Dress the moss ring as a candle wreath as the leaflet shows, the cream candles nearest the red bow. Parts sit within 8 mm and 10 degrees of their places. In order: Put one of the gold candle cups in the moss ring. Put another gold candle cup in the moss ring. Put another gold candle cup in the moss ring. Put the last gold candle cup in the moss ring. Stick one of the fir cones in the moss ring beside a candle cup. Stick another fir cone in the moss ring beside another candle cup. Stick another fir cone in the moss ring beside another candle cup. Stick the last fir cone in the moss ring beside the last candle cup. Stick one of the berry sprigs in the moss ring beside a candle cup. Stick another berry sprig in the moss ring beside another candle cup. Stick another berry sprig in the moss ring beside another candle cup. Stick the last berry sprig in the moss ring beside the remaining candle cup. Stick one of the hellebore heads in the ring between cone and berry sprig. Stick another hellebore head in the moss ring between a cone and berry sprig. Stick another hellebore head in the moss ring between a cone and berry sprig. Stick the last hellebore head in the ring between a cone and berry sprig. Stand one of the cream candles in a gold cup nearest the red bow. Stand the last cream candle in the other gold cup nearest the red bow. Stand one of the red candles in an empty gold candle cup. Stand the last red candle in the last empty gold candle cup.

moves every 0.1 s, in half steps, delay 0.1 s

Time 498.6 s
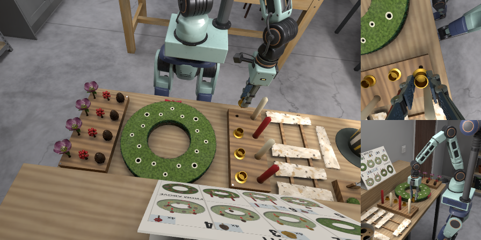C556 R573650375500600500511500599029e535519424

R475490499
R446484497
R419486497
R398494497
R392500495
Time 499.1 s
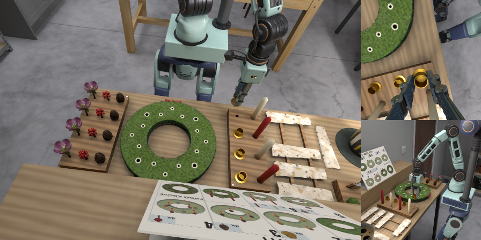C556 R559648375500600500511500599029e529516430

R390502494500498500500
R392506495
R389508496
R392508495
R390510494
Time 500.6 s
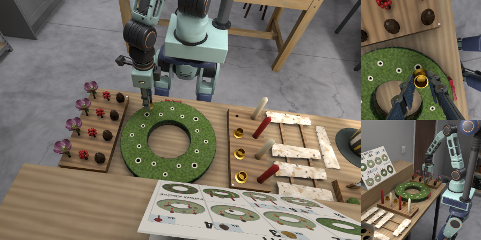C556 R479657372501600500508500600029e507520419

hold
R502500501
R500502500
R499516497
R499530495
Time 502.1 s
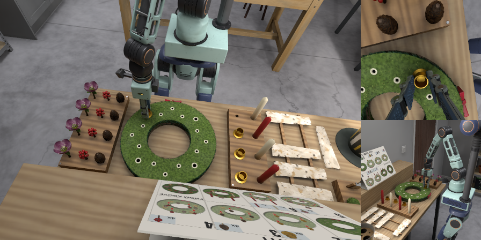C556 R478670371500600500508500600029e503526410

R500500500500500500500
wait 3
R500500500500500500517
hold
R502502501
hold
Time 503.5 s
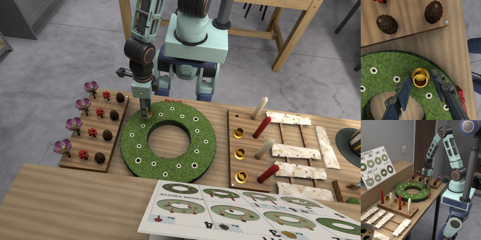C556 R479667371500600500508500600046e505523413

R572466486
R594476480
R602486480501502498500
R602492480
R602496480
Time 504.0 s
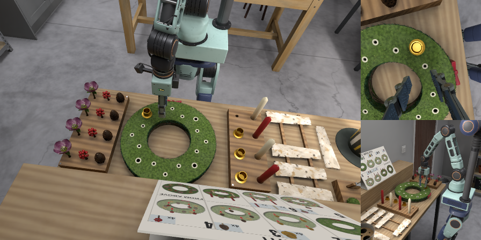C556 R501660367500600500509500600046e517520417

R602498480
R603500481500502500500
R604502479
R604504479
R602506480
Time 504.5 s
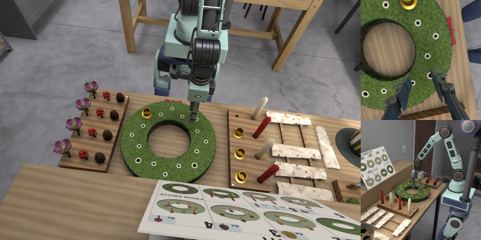C556 R529659361500600500510500600046e528521415

R602508480499502497500
R602508480
R603510481e537518475
R601512482e539522476
R593514482e542524478
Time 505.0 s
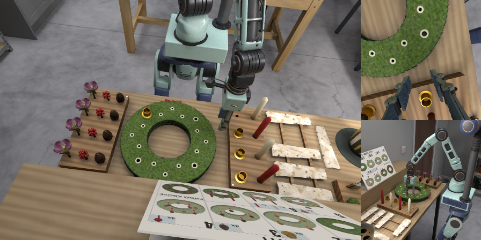C556 R557662356500600500511500599046e539526409

R575514486
R547512490500502500500
R524508495
R508504498499500497500
hold
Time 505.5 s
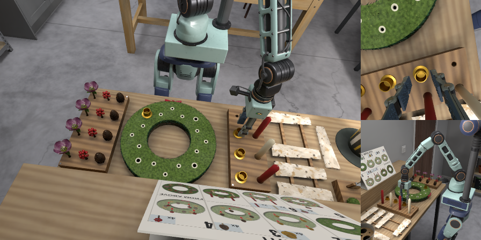C556 R571665353500600500512500599046e546530405

hold
R500514500
R499528502
R497530501
R498524499500500500478
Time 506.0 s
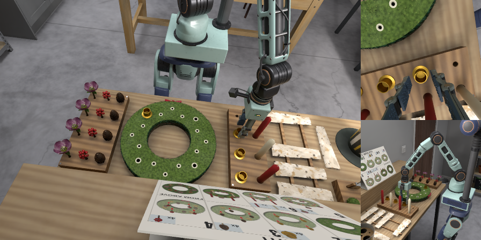C556 R571669353501600500511500599046e547532403

R500514500
R500506500
hold
hold
hold
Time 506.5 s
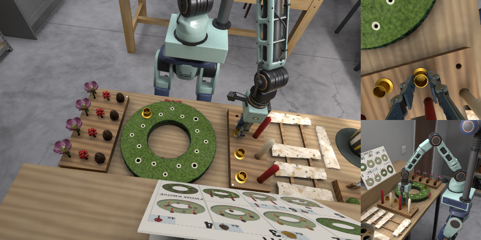C556 R571671353501600500511500599029e547533402

R500500500500500500493
R500500500500500500504
hold
hold
R500480500
R500458500
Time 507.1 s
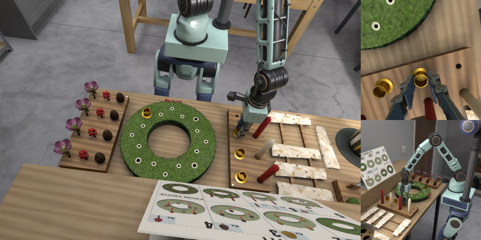C556 R571671353501600500511500599029e547532403

R497444501
R492442502
R465452512
R436466523499498502500
R415476527
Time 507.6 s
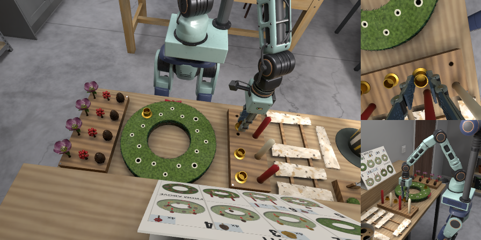C556 R566657355501600500511500599029e540524412

R408486532502498501500
R405494533
R408498532502498501500
R409504533502496501500
R415508532
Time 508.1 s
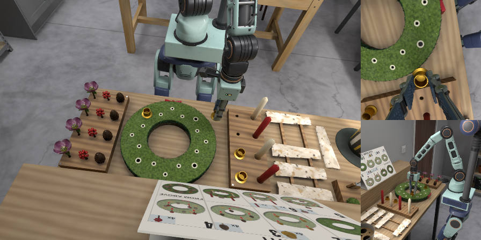C556 R541655363501600500509500600029e529519421

R437510521499498502500
R463512513
R483508506
hold
R500500500
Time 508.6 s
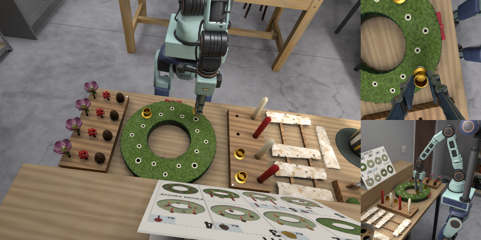C556 R529657368501600499508501600029e526518422

hold
R500504500
R500518500
R501530498
R501530498
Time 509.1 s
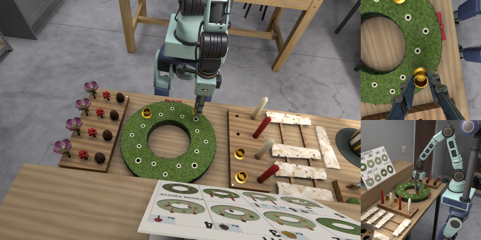C556 R529660368500600500508500600029e526520418

R500524500
R502522501
R502524501
R500526500
R500526500
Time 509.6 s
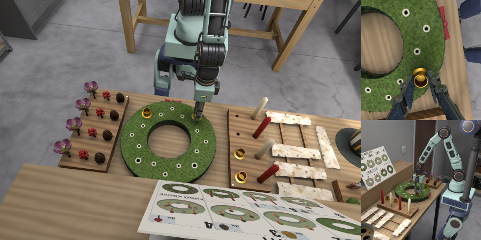C556 R529667367500600500508500600029e527522412

R500518500
hold
hold
R500502500500500500517
hold
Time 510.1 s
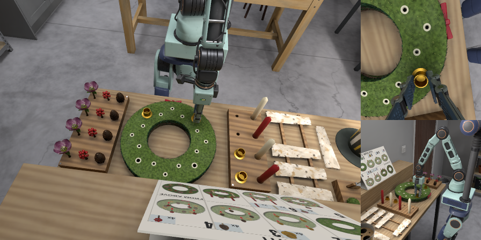C556 R529670367500600499508500600029e527523410

R500498500
R500492500
R501476498
R507460492
R529456473
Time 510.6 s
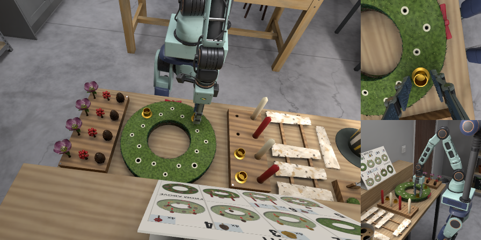C556 R529666367500600499508501600046e527521414

R550464453502502501500
R565478438
R570492434500502500500
R570500434e524526458
R574504432499502497500
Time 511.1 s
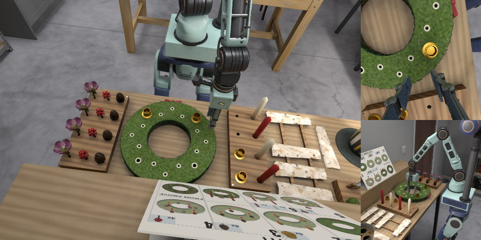C556 R544659353500600500509500600046e534525409

R570508434
R573512433498502499500
R569516436
R563518442498502499500
R545518459
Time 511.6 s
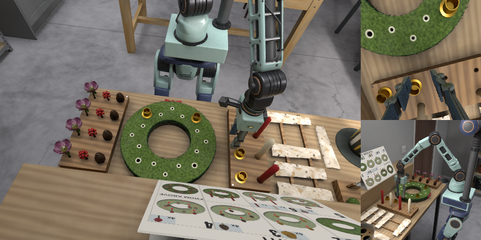C556 R564662335500600500511500599046e544536397

R528516475
R511508488
R503502495
R500500500
hold
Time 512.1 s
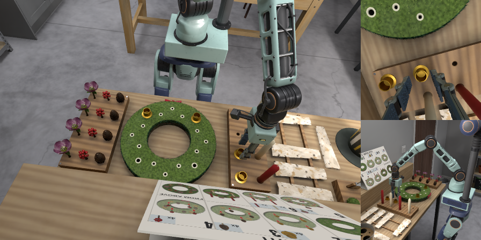C556 R569665330500600500511500599046e546539394

R500502500
R500512500
R500526500
R499530502
R499524502502500501478
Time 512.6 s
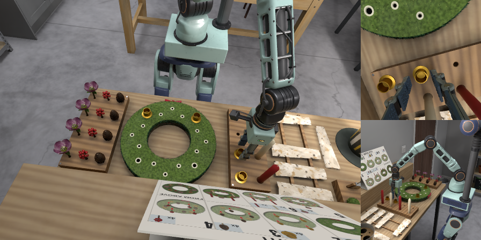C556 R569668330500600500511500599046e547541392

R500514500
R501506498
R500502500
hold
hold
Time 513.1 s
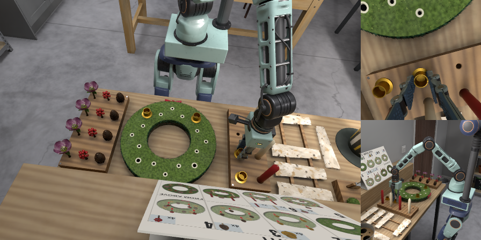C556 R569671330500600500511500599029e547543391

R500500500498500499493
R500500500500500500504
hold
hold
hold
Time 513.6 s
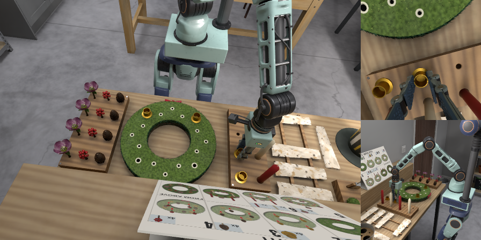C556 R569671330500600500511500599029e547543391

R500478500
R498456499
R498446499
R491452499
R465466496500500500500
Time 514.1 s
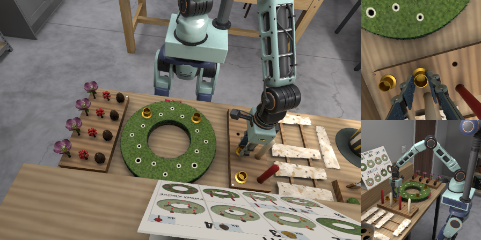C556 R569662330500600500511500599029e546538395

R432478493
R408486491
R400490489
R394492488
R395494490502498501500
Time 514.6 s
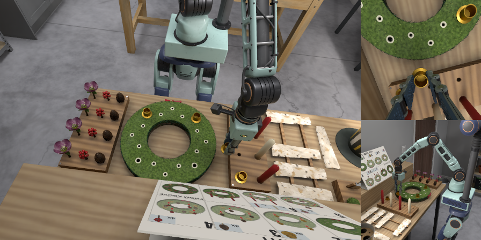C556 R547657328501600500511500599029e534534396

R393494489
R393494489499498502500
R394496488
R393496489
R393496489500498500500e445506491
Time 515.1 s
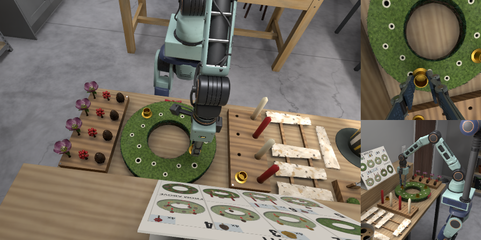C556 R519656325500600500510500600029e522534395

R393498489
R395500490
R396502489
R399502488499498502500
R404504491
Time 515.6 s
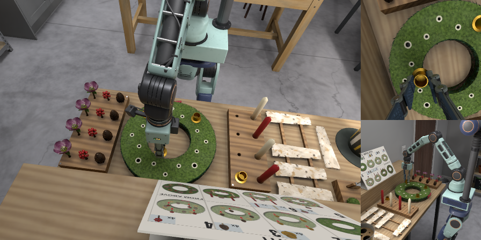C556 R489656322500600500508500600029e508538391

R430506494
R452508495
R479506497
hold
hold
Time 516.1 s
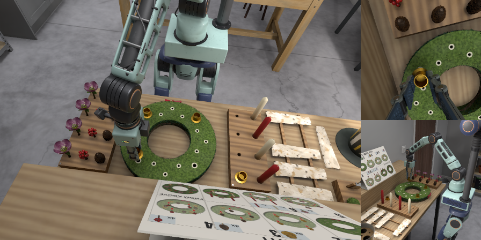C556 R475657321500600500508500600029e503541390

hold
R501516498
R501530498
R501530498
R500522500
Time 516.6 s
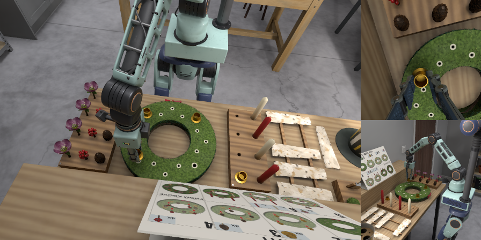C556 R475661321500600500508500600029e502543388

R500522500
R500526500
R500528500
R500526500
R500516500
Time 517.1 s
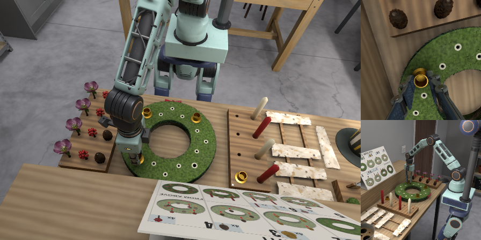C556 R475668321500600500508500600029e501546385

hold
hold
R500500500
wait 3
R500500500500500500517
R500502500
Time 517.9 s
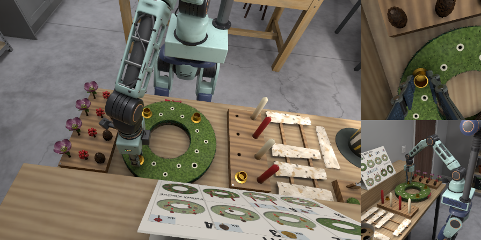C556 R475669320500600500508500600029e501546385

R502502501
R502500501501500498500
hold
hold
hold
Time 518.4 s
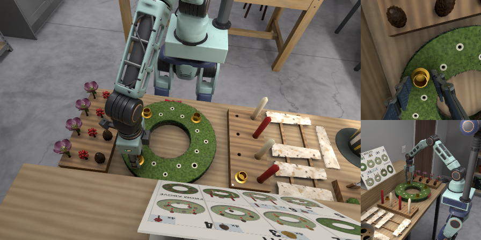C556 R476669321500600500508500600046e501547385

R500498500
R500490500
R504476500
R521468496
R552470490
R580478489
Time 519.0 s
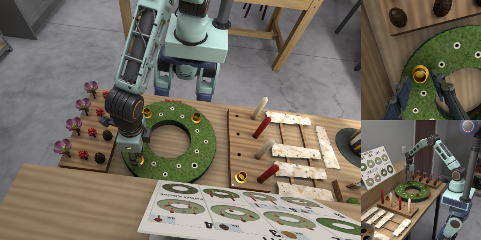C556 R479664320501600500508500600046e505543387

R595486488
R598492487500502500500
R603496485500502500500
R602496487
R603498485500502500500
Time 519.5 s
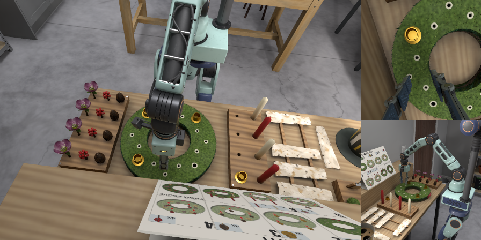C556 R505661316500600500509500600046e519541387

R601500484
R603502485
R600502486
R602502487
R603504485500502500500
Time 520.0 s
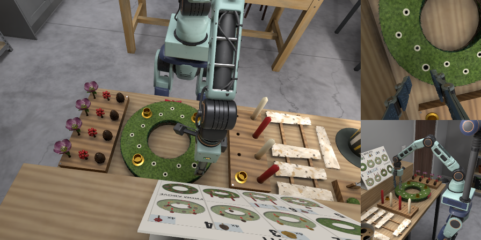C556 R533661312500600500510500600046e532544385

R600506486
R600508486e539524488
R596508486e535526488
R581510487499502497500e536526490
R560512493e529522494
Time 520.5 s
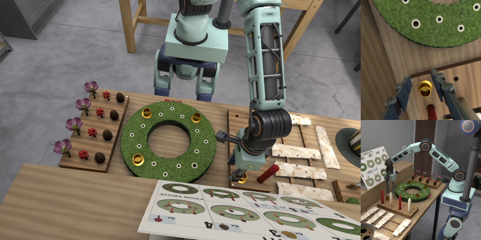C556 R560663309500600500511500599046e544551382

R534510497e516514496
R515504497
R503500499
R500500500500500500500
hold
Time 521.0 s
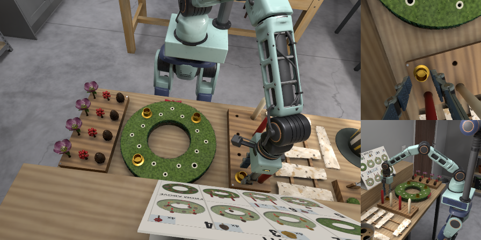C556 R567664308500600500511500599046e546553382

hold
R499514502
R499528502
R500532500
R500524500500500500478
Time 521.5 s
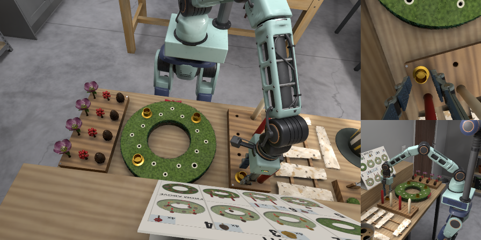C556 R567668308500600500511500599046e547555381

R500514500
hold
hold
R500500500
hold
